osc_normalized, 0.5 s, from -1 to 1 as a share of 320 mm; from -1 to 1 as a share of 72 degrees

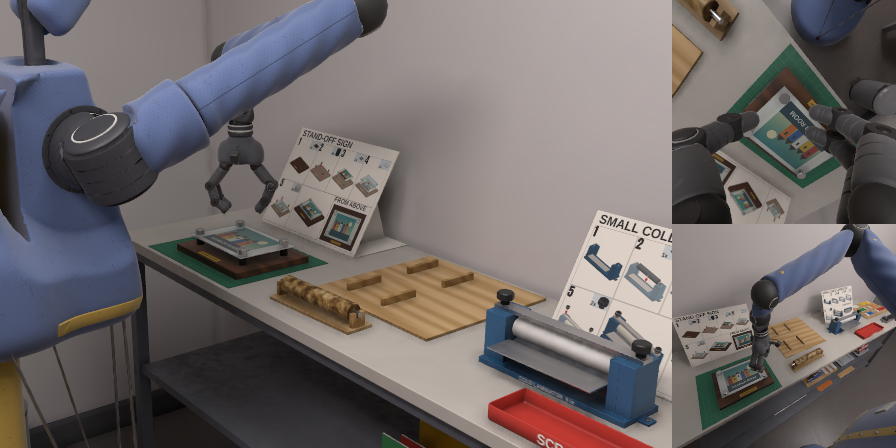R 591 96 167, 1 0 -100, -63 78 0, 61, tips 0 -43 168, 15 40 169, -15 40 169. Camera -678 -1639 766, 64 71 -29, 74 -67 1

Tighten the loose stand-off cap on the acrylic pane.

[-0.001, -0.002, 0.059, 0.000, 0.000, 0.000, 0.21, 0.000, 0.000, 0.000, 0.000, 0.000, 0.000, 0.000, 0.000, 0.000]
